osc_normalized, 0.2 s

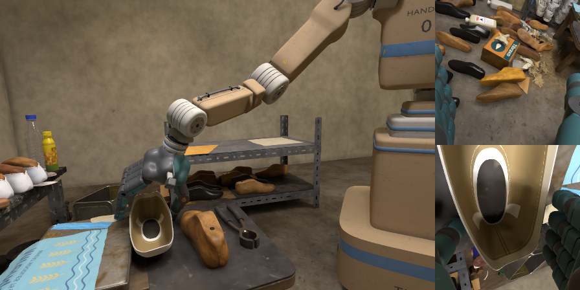R 563 -678 56, 11 -47 -88, 71 -58 40, 111, tips 0 -70 181, 43 67 184, 14 67 184, -14 67 184, -43 67 184. L 456 321 163, 68 -60 -42, -51 -80 32, 156, tips 0 97 180, 43 -93 183, 14 -93 183, -14 -93 183, -43 -93 183. Camera 984 -191 316, -84 -52 -16, -52 85 -4

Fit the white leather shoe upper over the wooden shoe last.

[-0.008, 0.008, -0.014, 0.000, 0.000, 0.000, -0.30, 0.000, 0.048, 0.000, 0.000, -0.048, 0.001, 0.000, -0.048, 0.001, 0.000, -0.048, 0.001, 0.000, -0.048, 0.001, 0.000, 0.000, 0.000, 0.000, 0.000, 0.000, -1.00, 0.000, 0.000, 0.000, 0.000, 0.000, 0.000, 0.000, 0.000, 0.000, 0.000, 0.000, 0.000, 0.000, 0.000, 0.000]
